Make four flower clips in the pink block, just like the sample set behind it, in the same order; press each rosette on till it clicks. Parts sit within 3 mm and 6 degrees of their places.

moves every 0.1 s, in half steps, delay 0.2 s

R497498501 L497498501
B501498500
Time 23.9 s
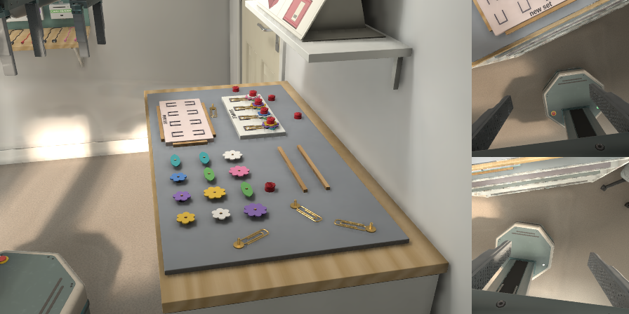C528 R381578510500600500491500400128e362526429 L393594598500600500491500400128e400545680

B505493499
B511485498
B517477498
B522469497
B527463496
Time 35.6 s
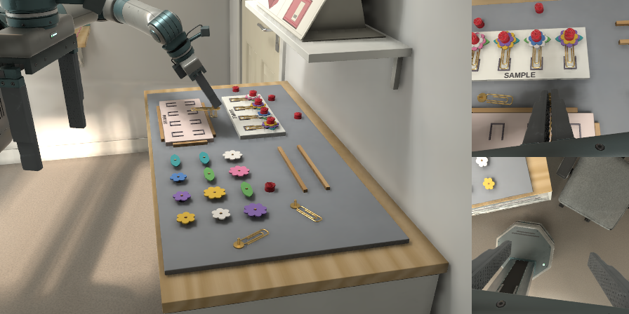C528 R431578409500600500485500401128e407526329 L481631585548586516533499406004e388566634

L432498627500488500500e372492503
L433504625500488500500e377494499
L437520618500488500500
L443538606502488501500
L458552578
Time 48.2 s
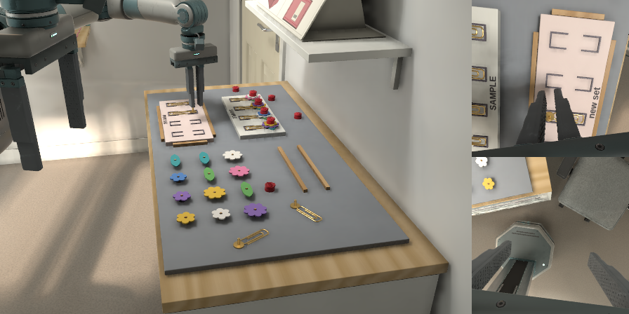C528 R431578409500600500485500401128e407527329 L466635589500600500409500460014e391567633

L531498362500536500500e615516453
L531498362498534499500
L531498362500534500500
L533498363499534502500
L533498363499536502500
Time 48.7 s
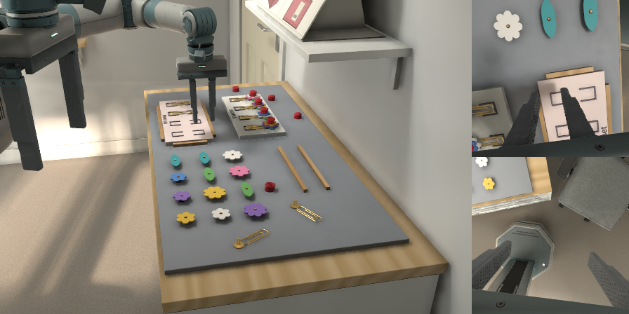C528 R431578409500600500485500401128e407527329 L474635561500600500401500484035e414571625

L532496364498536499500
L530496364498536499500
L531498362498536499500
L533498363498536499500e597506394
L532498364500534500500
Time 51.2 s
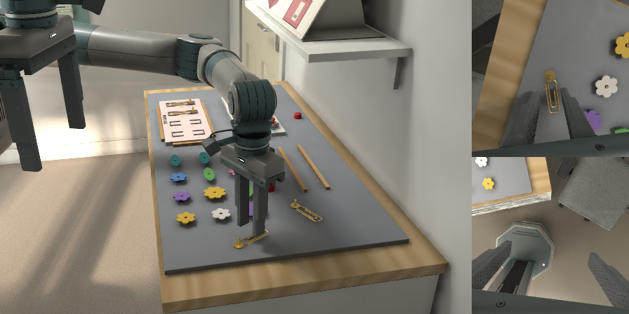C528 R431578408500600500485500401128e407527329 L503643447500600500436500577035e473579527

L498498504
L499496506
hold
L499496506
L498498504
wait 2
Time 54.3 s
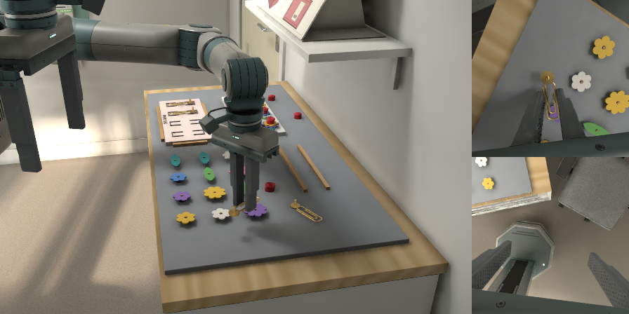C528 R431578408500600500485500401128e407527329 L499636460500600500421501562021e473576541

L456498634501428503500e461500628
L454500633501428503500e455504622
L454500633501428503500e447502625
L454500633502428501500
L457500632502428501500
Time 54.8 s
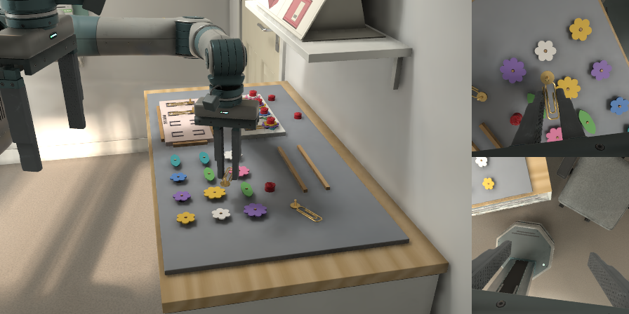C528 R431578408500600500485500401128e407527329 L490635487501600499401501514021e466577569

L457500632502428501500
L457498632501428503500
L455498631501428503500
L456498630499428502500
L456498630500430500500
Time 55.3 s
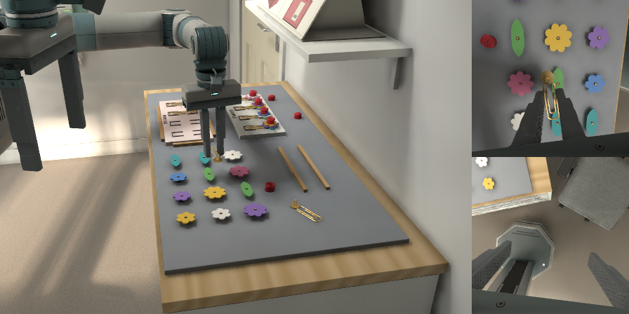C528 R431578409500600500485500401128e407527329 L481635515501600500408500462021e451577595

L456498630502430501500
L456498630502430501500
L456498630502428501500
L456498630500428500500
L456498630500428500500
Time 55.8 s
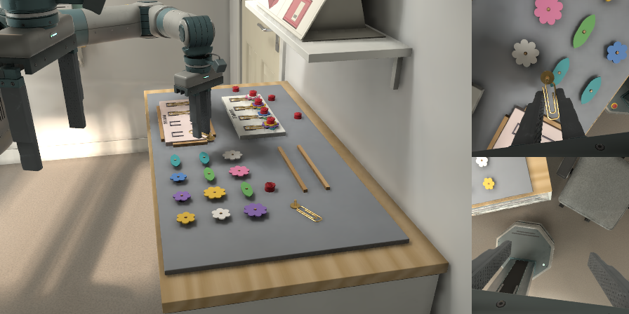C528 R431578409500600500485500401128e407527329 L472635543500600500439500421021e429575616

L456498630500428500500
L457504628502430501500
L459516622502432501500
L462530612502438501500
L471544584500454500500
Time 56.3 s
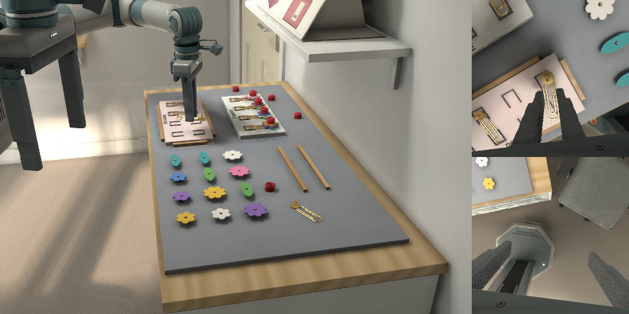C528 R431578409500600500485500401128e407527329 L463636571501600499488500401021e402570630

L480548550500472500500
L490536522
hold
L497504501
hold
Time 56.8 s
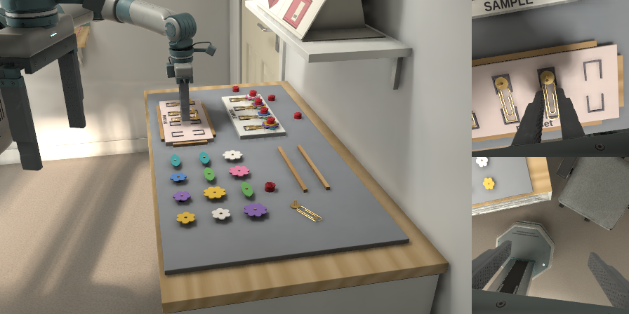C528 R431578409500600500485500401128e407527329 L458644587500600499519499402021e387567634

hold
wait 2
L498496495
L499496493
hold
hold
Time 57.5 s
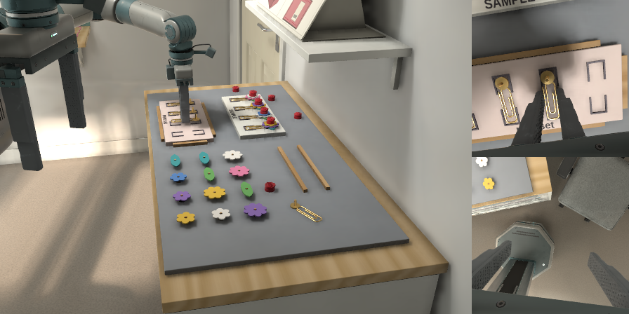C528 R431578409500600500485500401128e407527329 L458645587500600500519500402021e387567634

hold
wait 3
L496502498
L496506498
L496508500
L498508499
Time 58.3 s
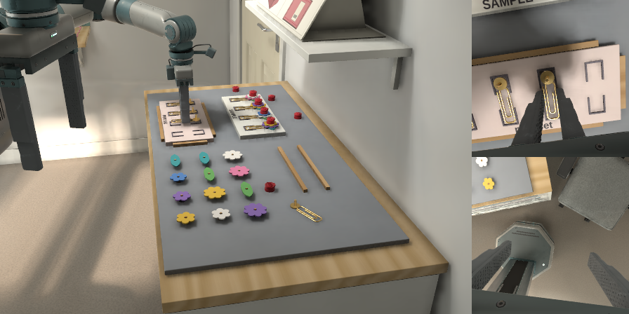C528 R431578409500600500485500401128e407527329 L458645587500600500519500402021e387567634

L498506499
L498504499
hold
hold
L498500499500500500509
hold
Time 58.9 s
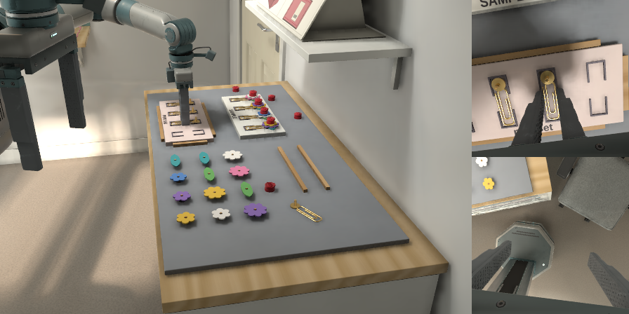C528 R431578409500600500485500401128e407527329 L458647587500600500519500402021e387567634

hold
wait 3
L498476499
L502454492501500498500
L518436467502500496500
L536438433503500495500
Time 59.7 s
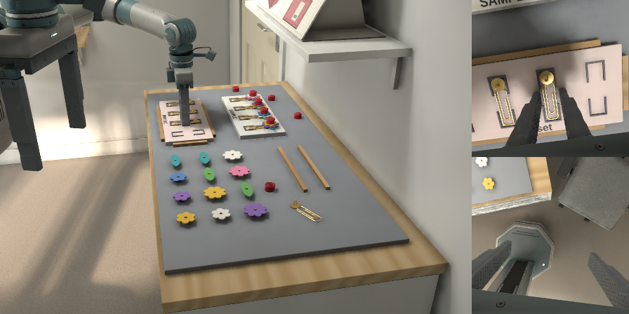C528 R431578409500600500485500401128e407527329 L457646587500600500519500402030e387567634

L557456405502500492500e602522473
L568476391503500490500e617522463
L571490383503500490500
L572494382501500489490
L570496381501500489500
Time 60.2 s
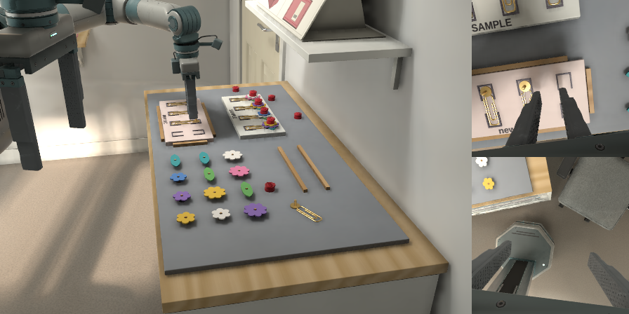C528 R431578409500600500485500401128e407527329 L466636574504600501519500402030e401569630

L570496381502500487500
L571496379502500487500
L573496380502500487500
L573496380501500489500
L572496382501500489500
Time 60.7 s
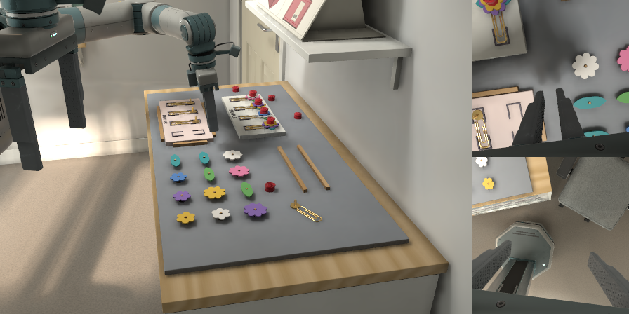C528 R431578409500600500485500401128e407527329 L482636549512599503519500402020e427575617

L570496381502500487500e597510400
L570496381502500487500e589508396
L572496382502500487500e585502392
L572498382502500487500
L572498382502500487500
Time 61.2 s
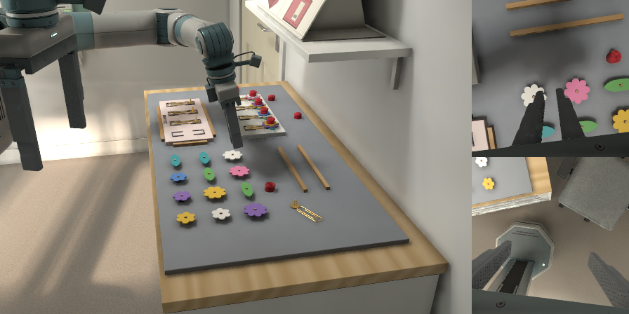C528 R431578409500600500485500401128e407526329 L498635524519598504520500402020e448578597

L572494382502500487500
L572496382502500487500
L570498383502502487500
L569508384502502487500
L564516393501502489500
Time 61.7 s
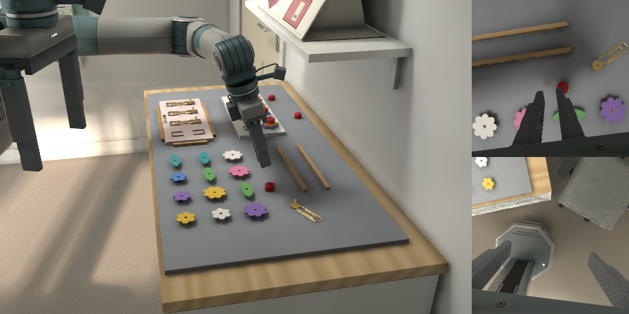C528 R431578409500600500485500401128e407527329 L514635499527596506520501402020e464578573

L550530418500500491500e523514411
L534538448
L517532475500500496500
hold
hold
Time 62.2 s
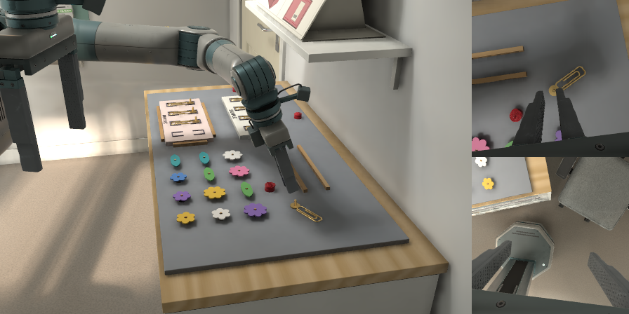C528 R431578408500600500485500401128e407527329 L527639478533594507520501402020e471580552

hold
hold
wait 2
L497498505
hold
hold
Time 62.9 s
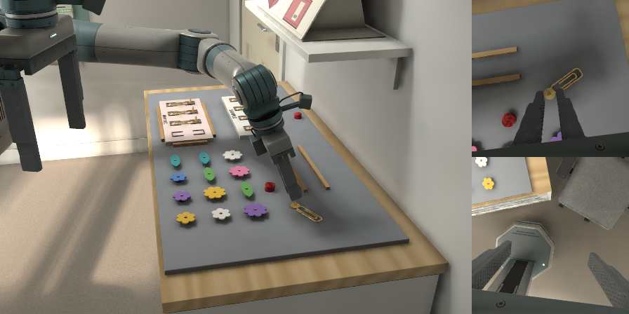C528 R431578408500600500485500401128e407527329 L528642477534594507519500402020e471582551

hold
hold
L503512504500496500500
L505526504500494500500
L506534505
L507530503
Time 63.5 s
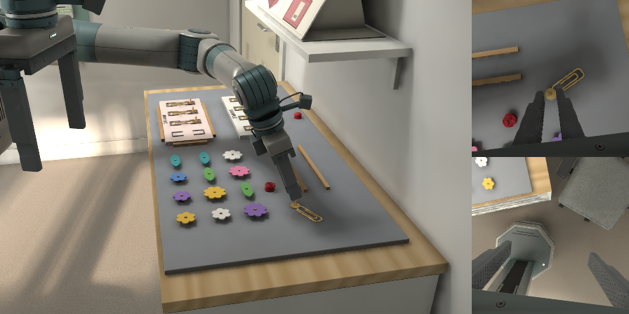C528 R431578408500600500485500401128e407527329 L528643478533594507520500402020e471582551

L505520504498498499500
hold
hold
hold
L497498501500500500480
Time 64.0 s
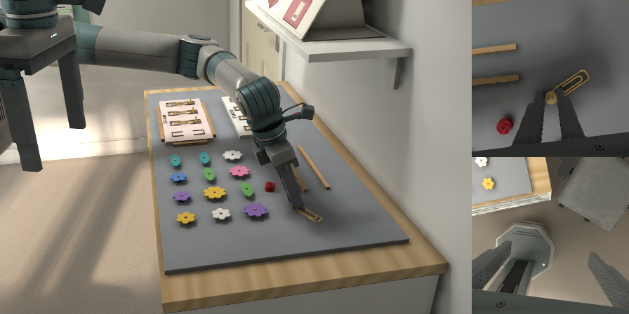C528 R431578408500600500485500401128e407527329 L529648478533594507522500403020e470585550

hold
hold
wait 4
L497476501
L496452505500502500500
L486428524501514498500
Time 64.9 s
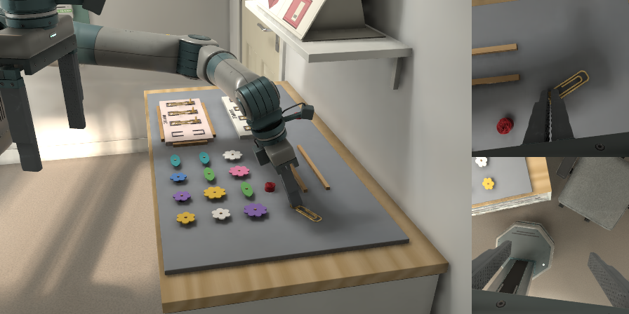C528 R431578408500600500485500401128e407527329 L529648478533594508523500403004e470585551

L470422548500530500500e489456570
L453438575500548500500
L440462593499562502500
L432486605499568502500
L428494609500572500500
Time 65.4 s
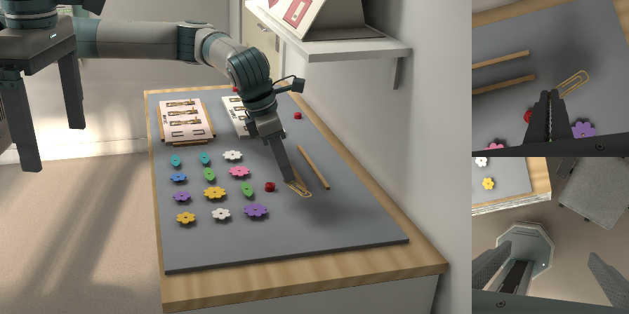C528 R431578408500600500485500401128e407527329 L524635486535594501504500400004e468579561

L428498609500572500500
L426498609502572501500
L426500609501572503500e400488630
L425500610501572503500
L425498610500572500500
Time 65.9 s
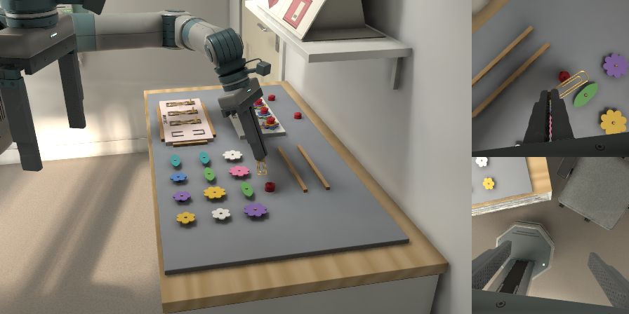C528 R431578409500600500485500401128e407527329 L509634509531594484454500411004e452578593

L423498610500572500500
L423498610500572500500
L425498610500572500500
L425498610500572500500
L422498611500574500500
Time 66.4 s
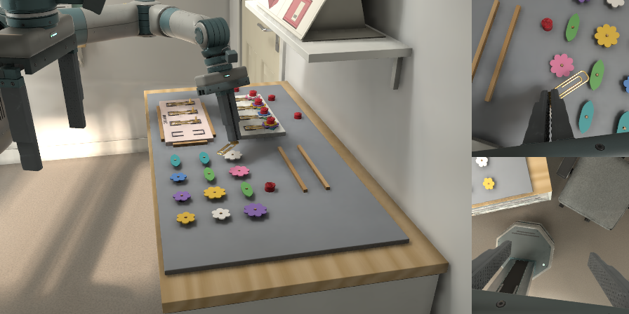C528 R431578409500600500485500401128e407527329 L493634532519594471415500447004e429575616

L422498611500574500500
L422502611502572501500
L426512609502570501500
L433524599502564501500
L449538575500550500500
